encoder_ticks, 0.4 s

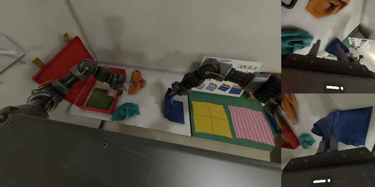R joints 75 34 -91 99 -64 -4 -29, 504 -147 958, 0 35 -94, 0 -94 -35, 11. L joints 40 42 -42 108 -70 -14 -15, 504 173 980, 22 -61 -76, 50 -60 62, 49. Torso joints 864. Base. Head 10 58. Camera 118 11 1545, 52 9 -85, 17 -98 0
2902,2434,1008,3174,1322,2001,1723,11,2498,2529,1572,3273,1253,1887,1874,49,864,0,0,2048,2162,2709

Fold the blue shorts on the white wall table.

2901,2456,1014,3182,1329,2013,1709,5,2498,2529,1572,3274,1253,1886,1875,49,864,0,0,2048,2162,2708
